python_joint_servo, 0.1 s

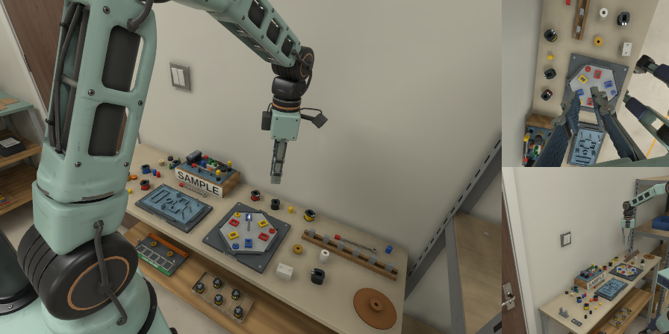R joints -13 17 -2 103 1 60 51, 477 90 1068, -1 0 -100, -64 -76 1, 22. Torso joints 387. Base. Camera 58 -297 1467, 54 63 -56, 78 -62 6
arm.servo_j([-0.230, 0.303, -0.041, 1.798, 0.019, 1.054, 0.882])
arm.gripper.move(0.022)
torso.move(0.387)
base.move(0.000, 0.000, 0.000)

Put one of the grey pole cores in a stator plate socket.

arm.servo_j([-0.166, 0.430, -0.091, 1.760, 0.046, 0.960, 0.914])
